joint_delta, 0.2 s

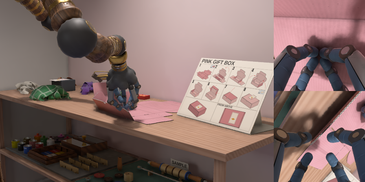R joints 90 49 -127 125 33 -62 45, 505 -185 85, 36 31 -88, 92 1 39, 51, tips 0 -35 179, 35 0 179, 0 35 178, -35 0 179. L joints 35 61 -110 89 67 -59 17, 618 27 23, 1 -25 -97, -72 67 -18, 11, tips 0 14 177, 16 0 179, 0 -16 179, -15 -1 178. Torso joints 496. Base. Camera -323 -1514 373, 55 82 -15, 83 -55 0

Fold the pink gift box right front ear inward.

R468480519434508528478501t500500500i500500500m500500500r500500500 L498489496482498513487515t500515507i501500500m500499500r490502505 T499 B500500500
